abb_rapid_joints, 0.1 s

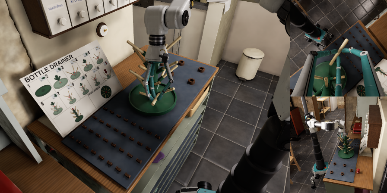R joints 106 52 -118 131 99 -55 72, 424 -93 206, -8 34 -94, 100 1 -8, 19, tips 0 -11 199, 15 10 200, -16 9 200. Torso joints 532. Camera 333 480 723, 17 -73 -66, -97 -23 0
MoveAbsJ [106.3,52.3,-117.7,131.0,98.6,-54.8,72.2], vmax, fine, tool0;
g_MoveTo 18.5;
Set_thumb [0.0,-10.7,199.1];
Set_index [14.7,10.1,199.9];
Set_middle [-16.0,9.3,200.4];
Set_torso [532.4];

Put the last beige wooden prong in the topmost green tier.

MoveAbsJ [108.6,59.6,-109.0,121.9,122.7,-66.5,42.7], vmax, fine, tool0;
g_MoveTo 3.7;
Set_thumb [0.0,-3.1,196.6];
Set_index [13.5,5.6,199.3];
Set_middle [-15.4,4.6,199.7];
